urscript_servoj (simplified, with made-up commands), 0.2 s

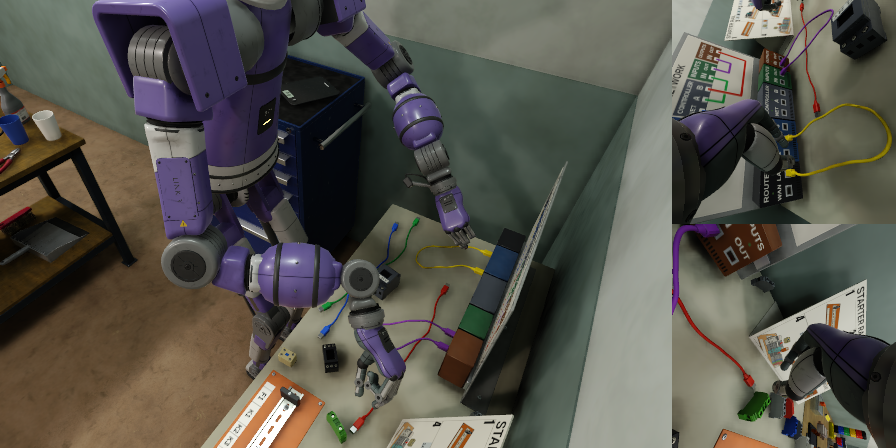R joints 28 23 -33 92 -24 -76 32, 457 -271 761, -6 -57 -82, 100 -9 0, 10, tips 15 29 124, 15 65 125, 7 44 74, -10 40 66. L joints 38 49 -58 98 12 -26 -6, 473 198 768, 50 26 -83, -47 88 -1, 6, tips 15 -31 124, 15 -62 126, 7 -44 74, -10 -40 66. Torso joints 487. Base. Camera 562 -591 1526, -36 62 -70, 85 52 2
right: servoj([0.4804, 0.4034, -0.5808, 1.6042, -0.4235, -1.3281, 0.5605])
right: rq_move(228)
right: set_thumb([0.015, 0.029, 0.124])
right: set_index([0.015, 0.065, 0.125])
right: set_middle([0.007, 0.044, 0.074])
right: set_ring([-0.010, 0.040, 0.066])
left: servoj([0.6691, 0.8633, -1.0119, 1.7110, 0.2148, -0.4578, -0.1040])
left: rq_move(238)
left: set_thumb([0.015, -0.031, 0.124])
left: set_index([0.015, -0.062, 0.126])
left: set_middle([0.007, -0.044, 0.074])
left: set_ring([-0.010, -0.040, 0.066])
set_torso([0.487])
set_base([0.000, 0.000, 0.0000])

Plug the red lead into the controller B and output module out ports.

right: servoj([0.4947, 0.3644, -0.5570, 1.4600, -0.4701, -1.2827, 0.6550])
right: set_middle([0.006, 0.044, 0.074])
right: set_ring([-0.010, 0.040, 0.065])
left: servoj([0.5634, 0.7288, -0.8715, 1.7381, 0.0251, -0.6453, 0.0164])
left: set_thumb([0.014, -0.032, 0.124])
set_base([0.000, 0.000, -0.0002])
